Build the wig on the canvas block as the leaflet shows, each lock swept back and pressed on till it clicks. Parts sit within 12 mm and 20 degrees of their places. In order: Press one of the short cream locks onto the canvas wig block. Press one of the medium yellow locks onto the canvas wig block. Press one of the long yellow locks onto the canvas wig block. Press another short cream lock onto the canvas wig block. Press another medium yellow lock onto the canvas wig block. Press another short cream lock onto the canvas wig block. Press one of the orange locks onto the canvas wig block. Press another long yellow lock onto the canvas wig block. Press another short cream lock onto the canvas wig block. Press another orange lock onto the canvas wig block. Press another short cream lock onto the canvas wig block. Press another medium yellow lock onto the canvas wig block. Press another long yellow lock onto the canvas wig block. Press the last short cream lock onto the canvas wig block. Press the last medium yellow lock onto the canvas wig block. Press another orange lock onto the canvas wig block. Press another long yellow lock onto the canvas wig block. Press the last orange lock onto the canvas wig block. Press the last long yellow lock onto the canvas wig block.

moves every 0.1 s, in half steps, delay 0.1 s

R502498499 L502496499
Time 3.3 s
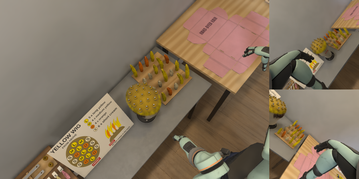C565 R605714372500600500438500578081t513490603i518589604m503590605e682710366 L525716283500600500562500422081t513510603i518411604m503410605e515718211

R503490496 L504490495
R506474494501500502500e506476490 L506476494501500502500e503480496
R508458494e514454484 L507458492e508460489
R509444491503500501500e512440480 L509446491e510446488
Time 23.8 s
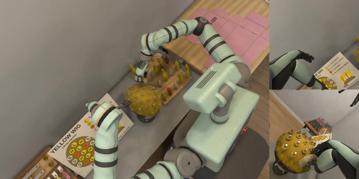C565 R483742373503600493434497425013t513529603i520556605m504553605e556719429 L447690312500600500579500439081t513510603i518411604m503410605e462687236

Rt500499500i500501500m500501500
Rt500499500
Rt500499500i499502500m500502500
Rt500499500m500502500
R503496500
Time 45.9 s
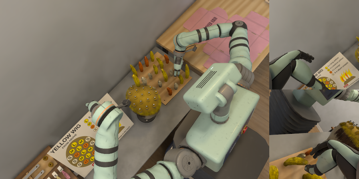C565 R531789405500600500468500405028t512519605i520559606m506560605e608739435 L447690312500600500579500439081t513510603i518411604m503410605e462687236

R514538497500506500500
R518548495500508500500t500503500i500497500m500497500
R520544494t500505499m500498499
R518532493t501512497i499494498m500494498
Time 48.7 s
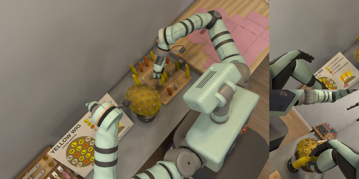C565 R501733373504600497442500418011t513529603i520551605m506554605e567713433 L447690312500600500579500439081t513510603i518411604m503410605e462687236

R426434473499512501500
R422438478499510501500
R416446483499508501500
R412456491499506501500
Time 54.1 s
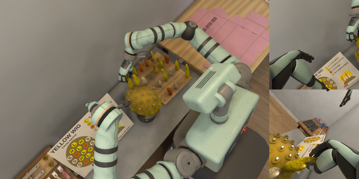C565 R465732370500600494434496425018t515525604i521554605m505557605e542713419 L447690312500600500579500439081t513510603i518411604m503410605e462687236

R514480491m500501500
R524464492t499497500i500502500
R532450498i500502500
R546456519t498498500
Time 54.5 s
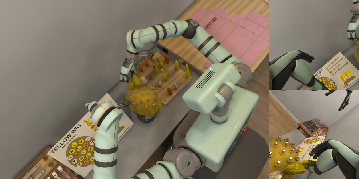C565 R469725368500600494434496425022t514522604i521556605m505557605e544708420 L447690312500600500579500439081t513510603i518411604m503410605e462687236

R559480548m501500500
R562514568t499497500i499503500m501502500
R558550569501500499500
R552572561m500502500
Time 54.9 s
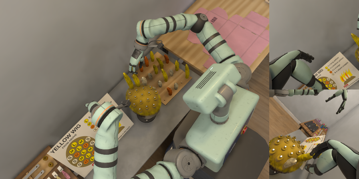C565 R481728381500600494434496425026t513520604i520559605m506559605e557712429 L447690312500600500579500439081t513510603i518411604m503410605e462687236

R546584553504500498500
R545590543
R543592536503500500500
R542594532504500498500
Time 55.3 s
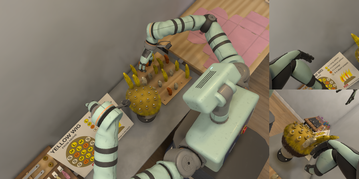C565 R490747391500600497433497425028t513519604i520560605m505560605e570724435 L447690312500600500579500439081t513510603i518411604m503410605e462688236

R539596529504500498500
R536598523
R537600519503500500500
R534594516
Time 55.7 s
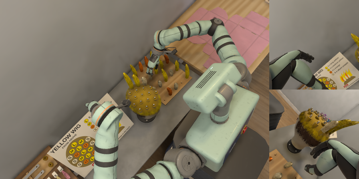C565 R498770397500600499433499425028t513519604i520560605m505560605e581736437 L447690312500600500579500439081t513510603i518411604m503410605e462688236

R530586512503500500500
R524572507
R514552503
R508530500
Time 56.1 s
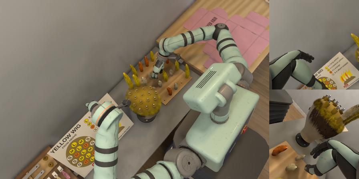C565 R503786400500600500433500426028t513519604i520560605m505560605e587744436 L447690312500600500579500439081t513510603i518411604m503410605e462687236

hold
hold
hold
R501508499
R503522500500502500500
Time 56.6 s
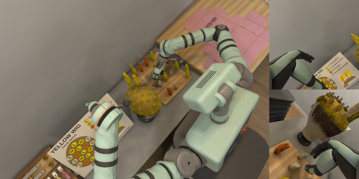C565 R503788400500600500433500425028t513519604i520560605m505560605e588745436 L447690312500600500579500439081t513510603i518411604m503410605e462687236

R503538500500506500500
R504552501500506500500
R504560498500506500500
R504562496500506500500t500502500i500498500m500497500
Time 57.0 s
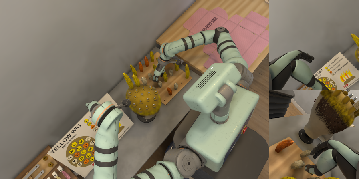C565 R504798400500600500431500428028t513519604i520560605m505560605e589751434 L447690312500600500579500439081t513510603i518411604m503410605e462687236

R506550497i500499500m500498499
R507536496t501510498i500495499m500495498
R504518496t500500501i500499500m500499500
Rt500507498i500496499m500496499
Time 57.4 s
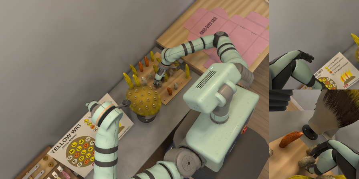C565 R504809399501600500429500429019t513524603i520557605m505556604e590756432 L447690312500600500579500439081t513510603i518411604m503410605e462687236

Rt501514496i499493498m500492498
Rt502521492i499489497m499489496
hold
R501494499i499491498m499489496
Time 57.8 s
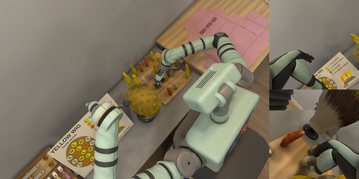C565 R504809399500600500429500429014t514528603i520553604m505554604e590756432 L447690312500600500579500439081t513510603i518411604m503410605e462687236

R501482499t501515495i499493498m500490496
R501464499t500511497i499495499m500491497
R501438499
R501416496m500492497
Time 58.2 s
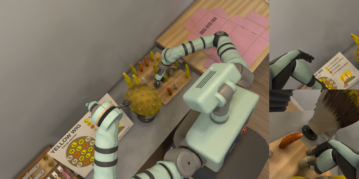C565 R504804399500600500429500429014t513527603i520553605m505554605e590752434 L447690312500600500579500439081t513510603i518411604m503410605e462687236

R501400490t500514496i499493499m500491497
R501392487t501517494i499492498m500490496
R500390483500498500500t501519493i499491497m500488495
R495390479t501521492i499491497m500487495
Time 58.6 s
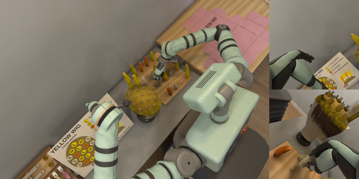C565 R504782397500600500429500429013t513527604i520552605m505554605e588739437 L447690312500600500579500439081t513510603i518411604m503410605e462687236

R494390472499498499500
R492394465499496499500
R488398458m499487494
R482404449499496501500
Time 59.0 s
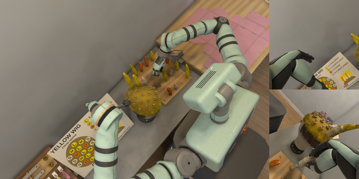C565 R503758390501600500431500428013t513527604i520552605m506554606e581727437 L447690312500600500579500439081t513510603i518411604m503410605e462687236

R476410441497496500500
R470416433
R459428427500498500500
R450438425500496500500
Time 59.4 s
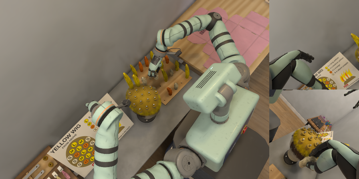C565 R497740377501600499432500426013t513527604i520552605m506554606e566716433 L447690312500600500579500439081t513510603i518411604m503410605e462687236

R439450425499496501500
R431462428
R421472432499498501500
R415484441
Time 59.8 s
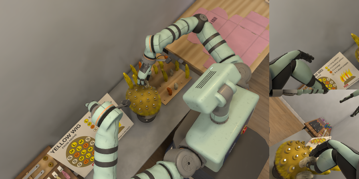C565 R482730360502600499434501425013t513527604i520552605m506554606e546709421 L447690312500600500579500439081t513510603i518411604m503410605e462687236

R414504454
R423522468
R450532483499500504500
R479536496
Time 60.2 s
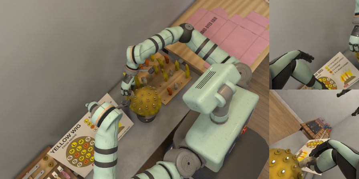C565 R465732350502600499435501424013t513527604i520552605m506554606e534711410 L447690311500600500579500439081t513510603i518411604m503410605e462687236

R496522502
R501506501
hold
R503498500
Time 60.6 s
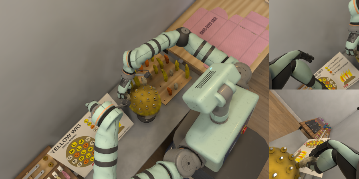C565 R463736350501600498435499424013t513527604i520552605m506554606e533713410 L447690312500600500579500439081t513510603i518411604m503410605e462687236

hold
hold
hold
R506498503
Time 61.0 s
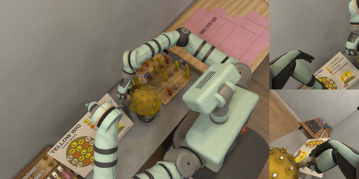C565 R463736350501600499435499424013t513527604i520552605m506554606e533713411 L447690312500600500579500439081t513510603i518411604m503410605e462687236

hold
Rt503521492m499486493
hold
hold
